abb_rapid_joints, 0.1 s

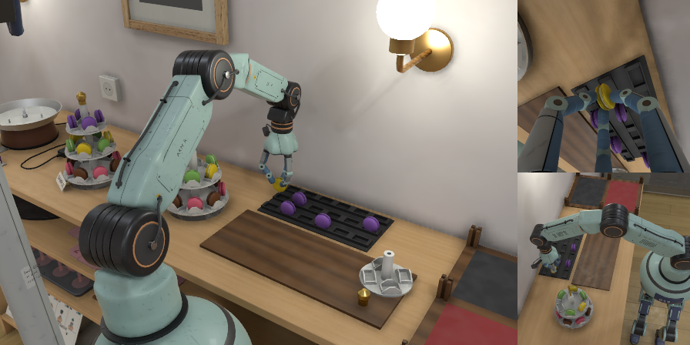R joints 83 49 70 10 64 59, 53 -608 922, 0 7 -100, -84 -55 -3, 23, tips 0 -19 146, 17 10 147, -17 9 147. Torso joints 263. Base. Camera -681 469 1656, 53 -70 -48, -80 -59 -1
MoveAbsJ [83.3,49.5,70.0,9.6,63.7,58.6], vmax, fine, tool0;
g_MoveTo 22.5;
Set_thumb [0.0,-19.4,146.3];
Set_index [16.5,9.5,146.8];
Set_middle [-16.9,9.3,146.6];
Set_torso [262.8];
Set_base [0.0,0.0,0.0];

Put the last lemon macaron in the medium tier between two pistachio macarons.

MoveAbsJ [80.1,46.5,70.6,9.2,65.5,56.4], vmax, fine, tool0;
g_MoveTo 7.6;
Set_thumb [0.0,-16.6,145.1];
Set_index [11.9,6.8,144.7];
Set_middle [-12.5,7.8,145.1];
